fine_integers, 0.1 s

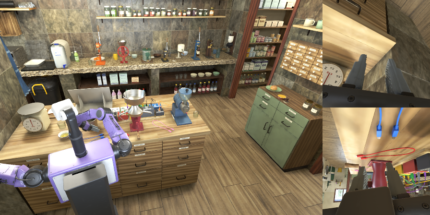R 552 -135 118, 0 -74 -68, 98 13 -14, 37. L 570 548 213, 36 4 -93, -10 100 1, 38. Base. Camera -806 -64 1128, 75 -39 -53, -45 -89 1
55189,-13550,11806,15771,19203,-8460,3748,56964,54795,21336,-1338,27644,365,3774,0,0,0

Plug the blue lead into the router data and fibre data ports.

55708,-12072,7771,16798,17385,-7668,3748,56970,54790,21333,-1337,27645,361,3774,-1,0,0
